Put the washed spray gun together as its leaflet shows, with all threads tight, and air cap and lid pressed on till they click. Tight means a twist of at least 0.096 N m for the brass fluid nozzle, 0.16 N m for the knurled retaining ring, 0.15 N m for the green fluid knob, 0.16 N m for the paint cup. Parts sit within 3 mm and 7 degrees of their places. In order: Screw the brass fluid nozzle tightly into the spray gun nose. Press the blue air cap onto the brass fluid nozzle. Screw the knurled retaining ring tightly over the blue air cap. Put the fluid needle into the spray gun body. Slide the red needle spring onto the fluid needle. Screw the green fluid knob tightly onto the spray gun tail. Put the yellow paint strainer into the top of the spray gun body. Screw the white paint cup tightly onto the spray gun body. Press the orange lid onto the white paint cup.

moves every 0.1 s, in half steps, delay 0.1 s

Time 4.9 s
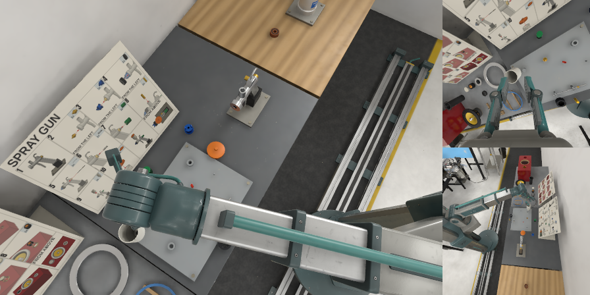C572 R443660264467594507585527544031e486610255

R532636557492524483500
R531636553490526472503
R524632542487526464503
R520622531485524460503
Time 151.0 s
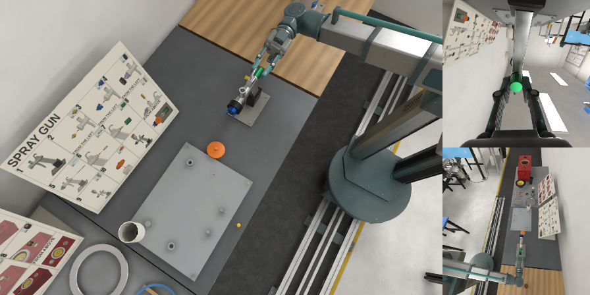C572 R521674363447500415585493448023e570668396

R500500500427500385500
R500500500427500385500
R500500500427500385500
R498500500429500385500
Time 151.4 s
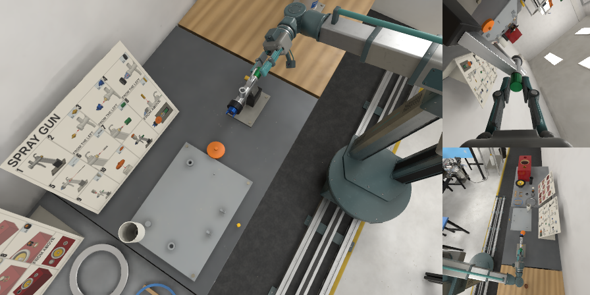C572 R521674363447500415547417471023e570668396

R498500500429500387500
R498500500429500387500
R498500500427500385500
R498500500427500385500
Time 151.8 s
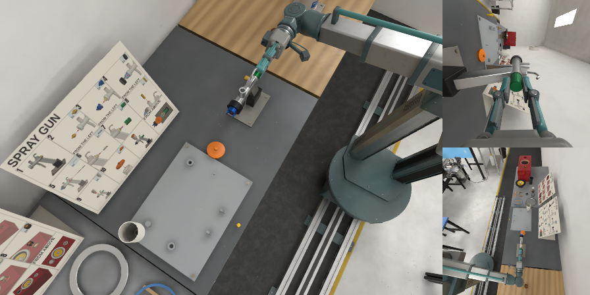C572 R521674363448500415490401506023e570668396

R498500500427500385500
R498500500429500385500
R498500500429500385500
R500500500429500385500
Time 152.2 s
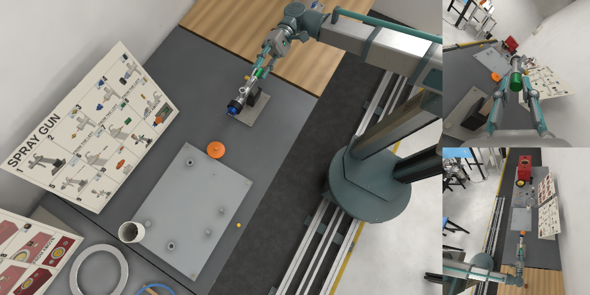C572 R521674363448500415432440542023e570668397

R500500500429500385500
R500500500429502385500
R500500500429502385500
R500500500427500385500
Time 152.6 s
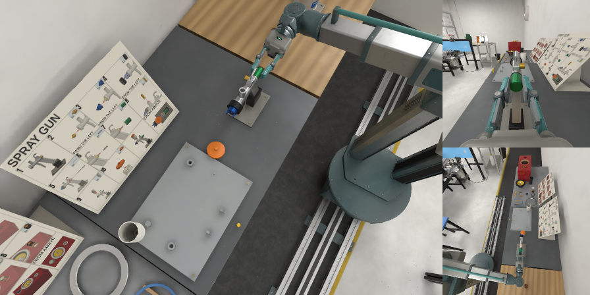C572 R521674363448500415416517551023e570668396

R500500500427500385500
R500500500429500385500
R500500500429500385500
R500500500429500385500
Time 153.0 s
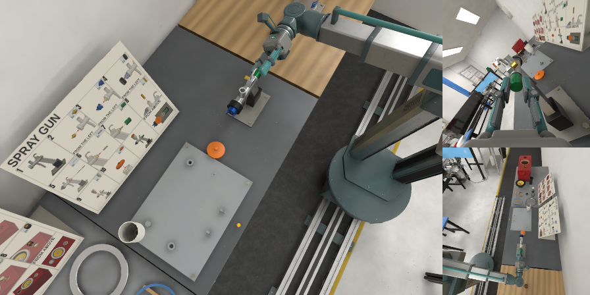C572 R521674363448500415460588524023e570668396

R500500500431500387500
R500500500447500416500
R500500500470500453500
hold
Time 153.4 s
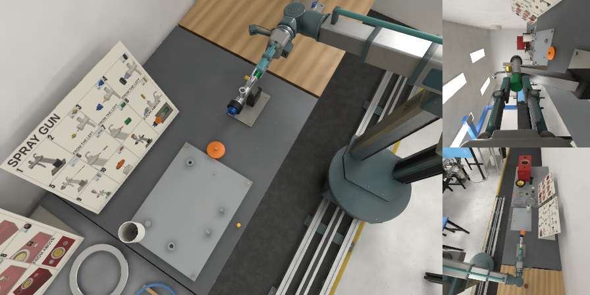C572 R521674363448500415503600498023e570668396

hold
hold
R500500500500500500515
R500500500500500500512
hold
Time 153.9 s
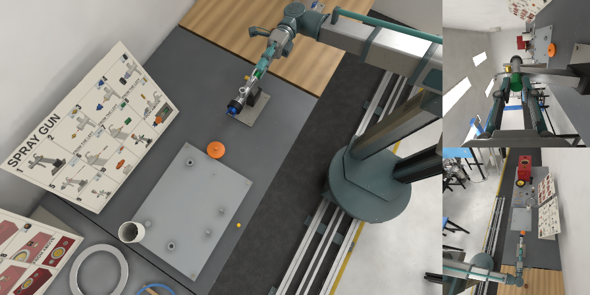C572 R521674363448500415504600497025e570668396

hold
R500500500502500502500
R500500500520500531500
R500500500543500569500
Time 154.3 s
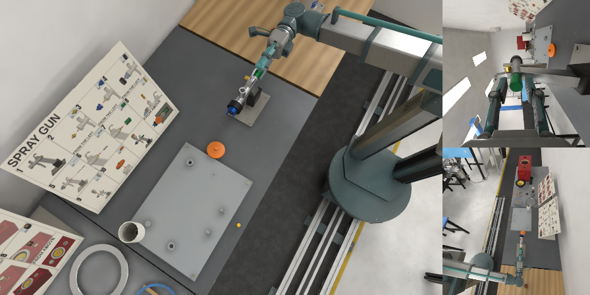C572 R521674363448500415500600500035e570668396

R500500500561500597500
R500500500567500610500
R500500500571500613500
R500500500571500615500
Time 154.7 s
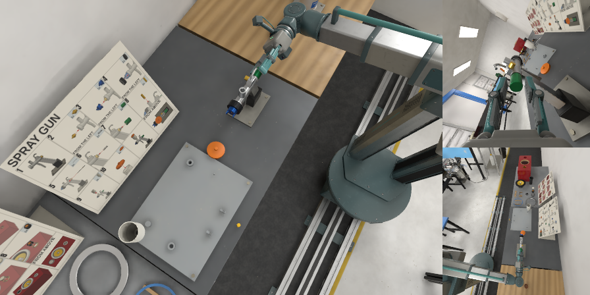C572 R521674363448500415444575535035e570668396

R500500500571500615500
R500500500571500615500
R500500500571500615500
R500500500571500615500
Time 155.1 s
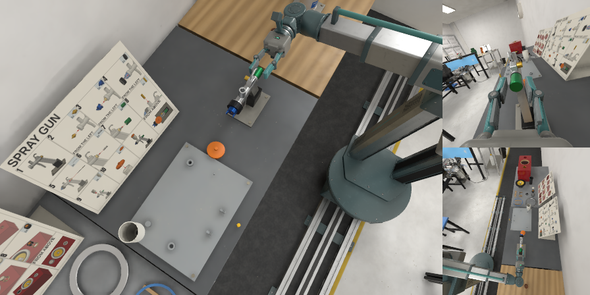C572 R521674363448500415415504552035e570668396

R500500500571500615500
R500500500571500615500
R500500500571500615500
R500500500573500615500
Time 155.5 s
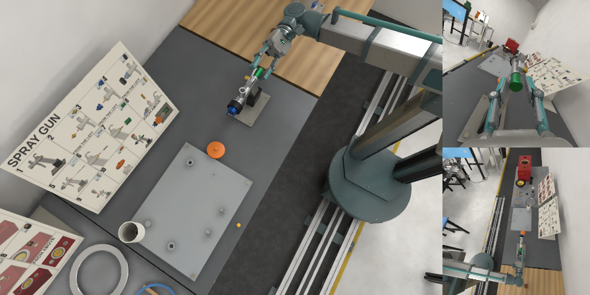C572 R521674363448500415439430538035e570668396

R500500500573500615500
R500500500571500615500
R500500500571500615500
R500500500571500615500
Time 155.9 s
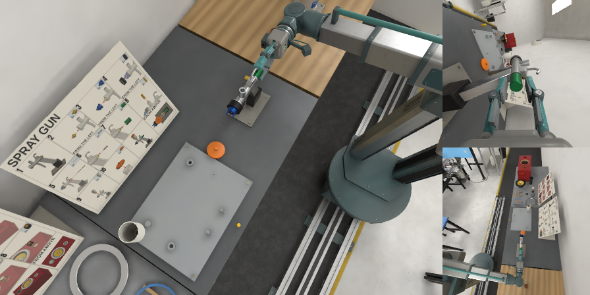C572 R521674363448500415501400500035e570668396

R500500500571500615500
R500500500571500615500
R500500500571500615500
R500500500571502615500
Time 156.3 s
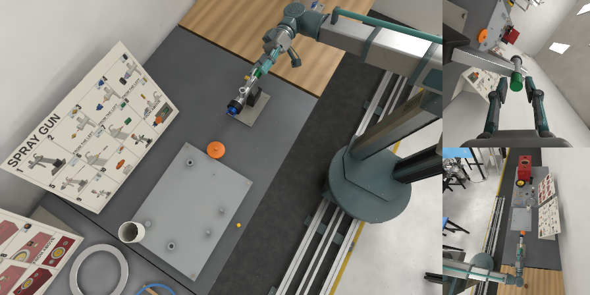C572 R521674363448500415563432462035e570668397

R500500500571502615500
R500500500573502615500
R500500500573500613500
R500500500573500613500
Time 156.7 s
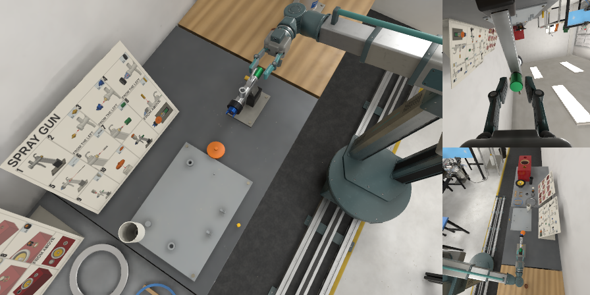C572 R521674363447500415585506448035e570668396

R500500500571500615500
R500500500569500613500
R500500500551500584500
R500500500530500547500
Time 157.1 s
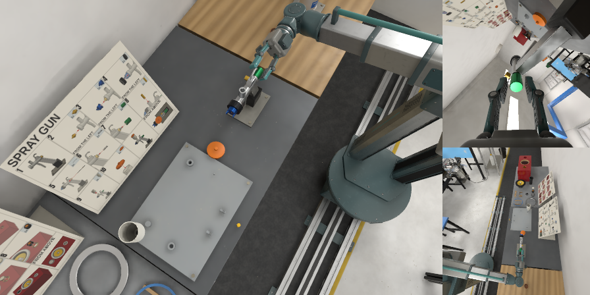C572 R521674363448500415555576466035e570668396

hold
R500500500501500504465
R500500500500500500500
hold
